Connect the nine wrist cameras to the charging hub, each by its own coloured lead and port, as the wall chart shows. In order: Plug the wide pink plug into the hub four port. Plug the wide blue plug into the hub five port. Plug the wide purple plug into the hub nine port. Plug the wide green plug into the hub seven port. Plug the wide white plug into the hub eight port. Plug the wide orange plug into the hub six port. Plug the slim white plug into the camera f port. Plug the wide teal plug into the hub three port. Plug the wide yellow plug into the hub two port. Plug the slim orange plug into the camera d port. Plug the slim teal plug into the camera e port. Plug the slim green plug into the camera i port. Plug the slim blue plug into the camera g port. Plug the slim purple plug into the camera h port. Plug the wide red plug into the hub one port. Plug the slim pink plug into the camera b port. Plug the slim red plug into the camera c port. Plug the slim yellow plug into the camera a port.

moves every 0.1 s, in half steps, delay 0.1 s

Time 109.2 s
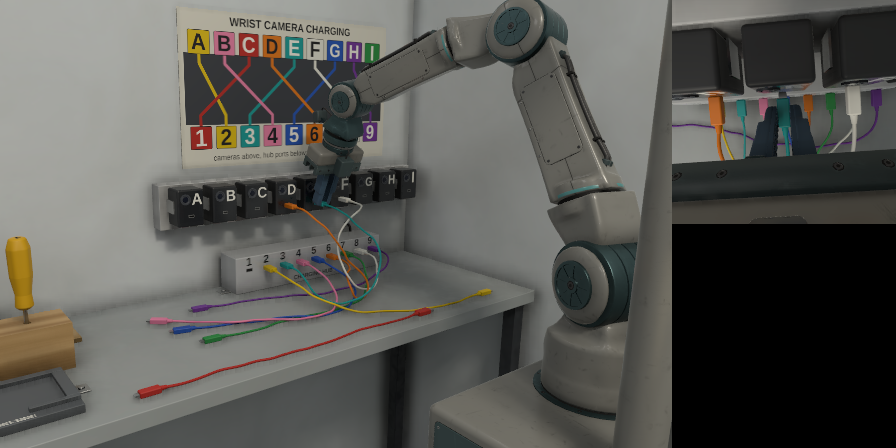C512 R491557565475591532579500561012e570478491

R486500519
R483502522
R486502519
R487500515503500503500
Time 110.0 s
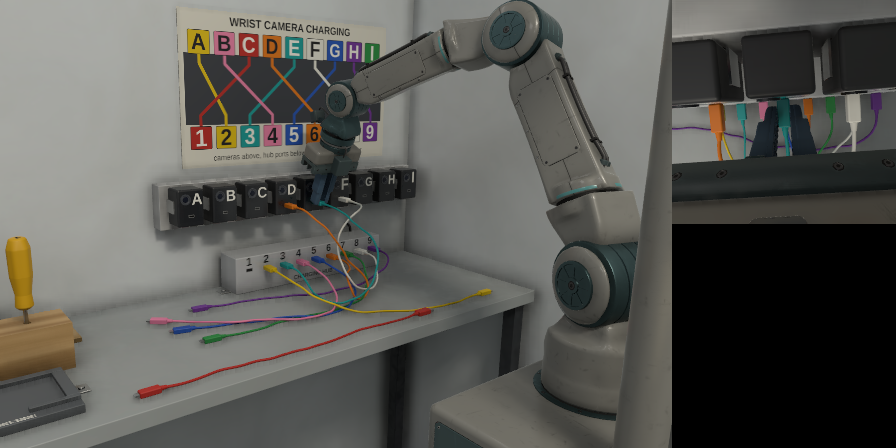C512 R490557567475591532579500561012e570478492

R500500500
hold
R500500500500500500510
R500500500500500500507
hold
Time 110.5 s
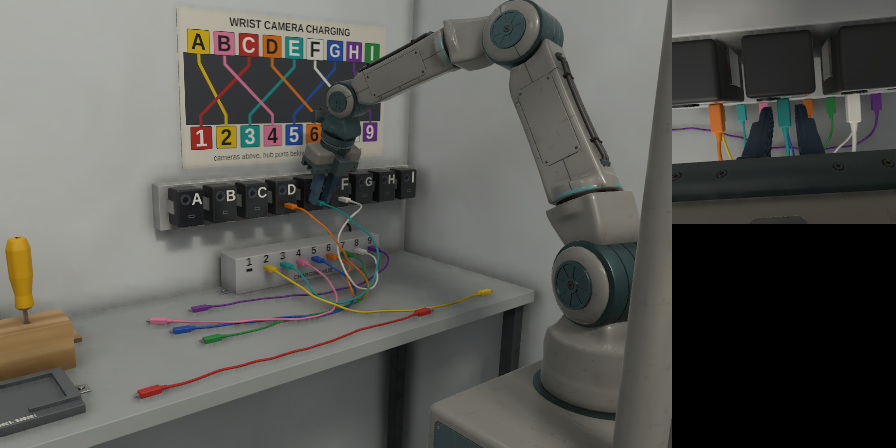C512 R490557566475591532579500561022e570478492

hold
R502496499
R504480495500494500500
R506462485500486500503
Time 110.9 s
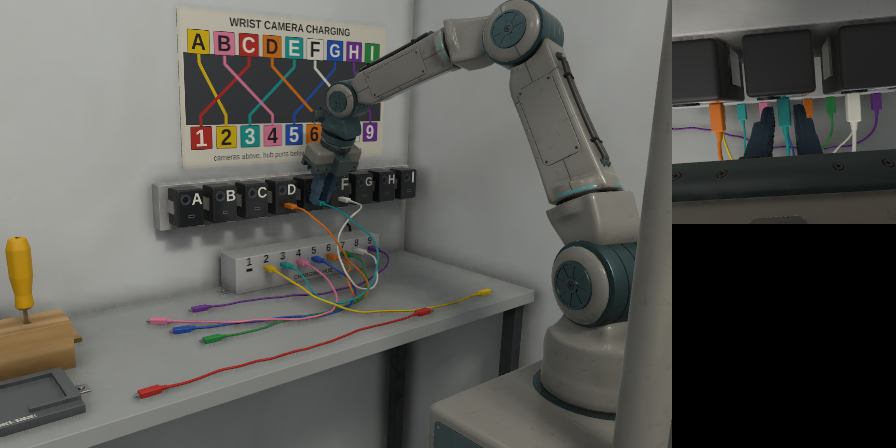C512 R491555566474591532578500562019e571478491

R502452463500476500500
R493456438500466500500
R480472415500462500500
R472492407498460499500
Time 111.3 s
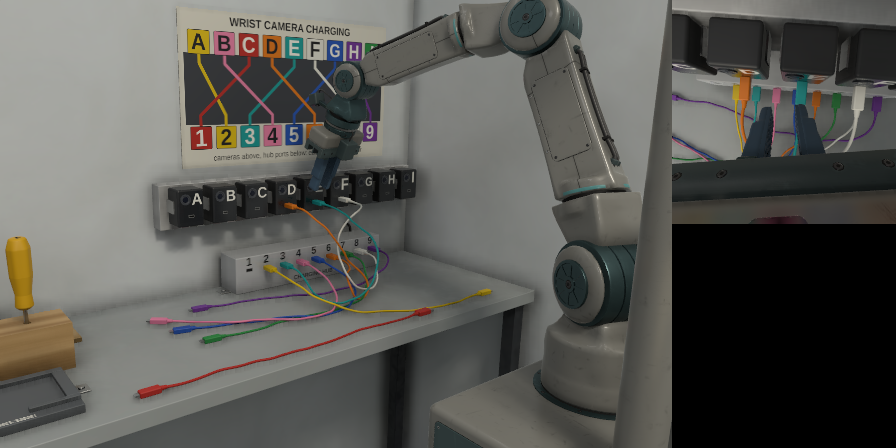C512 R489546554467591526563500578022e576473484

R467504405498460499500
R464510409500460500500
R461514412500460500500
R458518415500460500500
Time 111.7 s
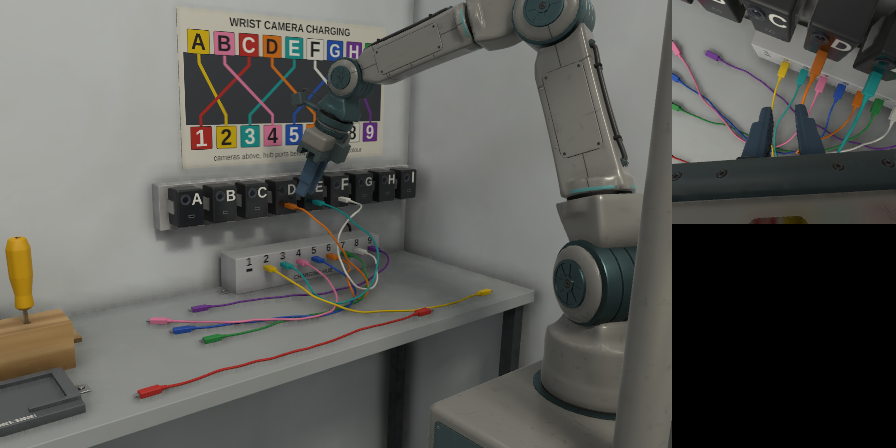C512 R482548535461591516538500593022e577471480

R453524422498460499500e493508517
R449528423498460499500e486514527
R448532427500460500500
R448536427500460500500
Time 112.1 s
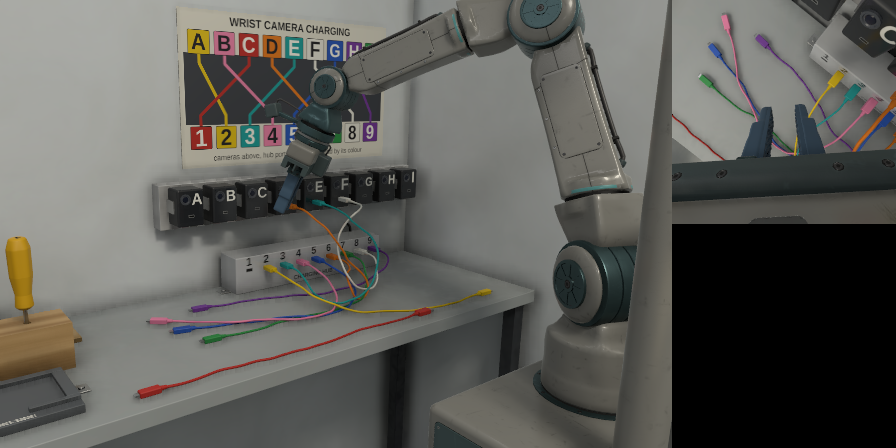C512 R472554518459591504509500600022e574474484

R450540426500460500500
R450546426500460500500
R452552422498460499500
R454556420498460501500
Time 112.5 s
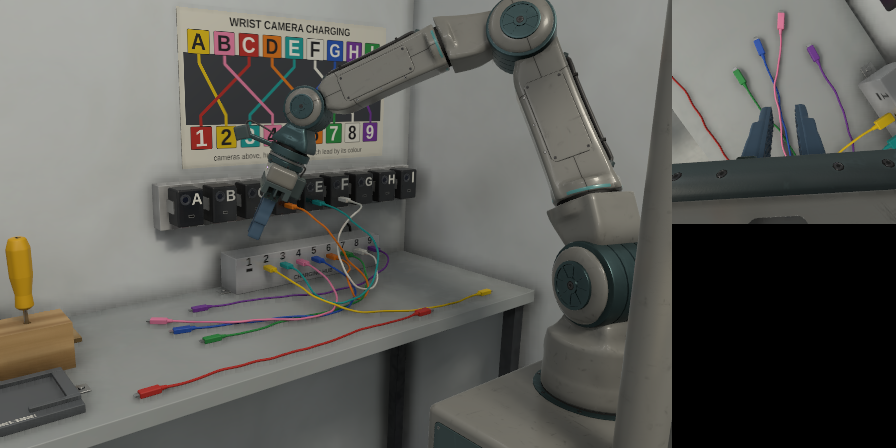C512 R461563502460591491480500598022e566479491

R457560419499460502500
R460564420500460500500
R468564437500466500500
R477560458499474502500
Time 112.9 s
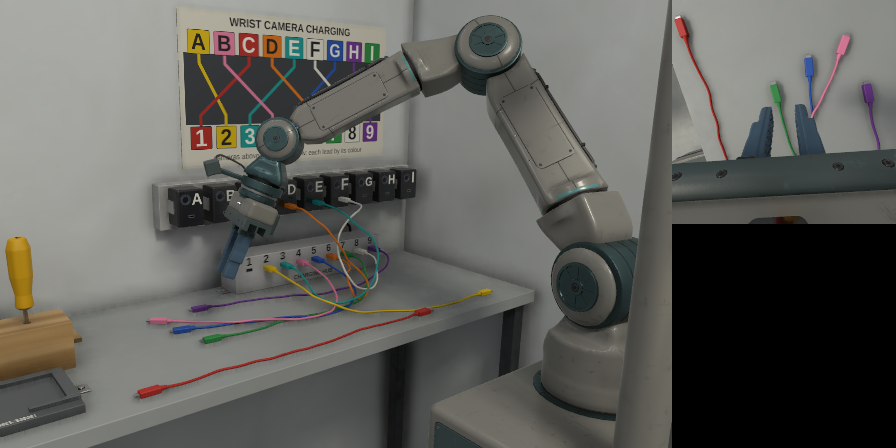C512 R453576486463591480454501589022e555487497

R488556476499480502500
R493554488500482500500
R497546497500486500500
R499534502500490500500
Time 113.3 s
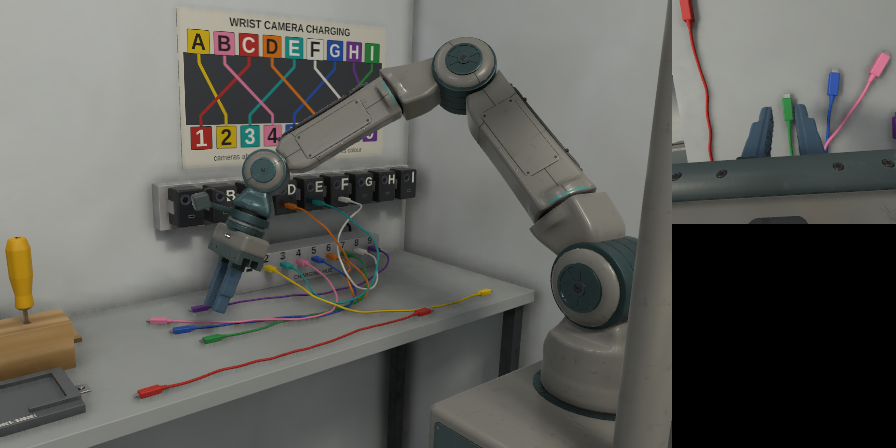C512 R451588483466591476443500582022e550494502

R502518501
R502506501
hold
hold
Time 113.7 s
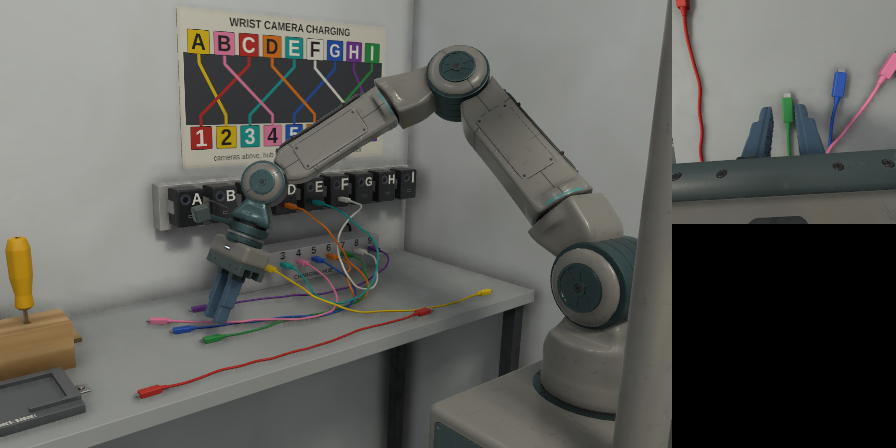C512 R451590483466591475441500581022e549495503

R495514503500502500496
R493528502500504500500
R493532502
R496526501
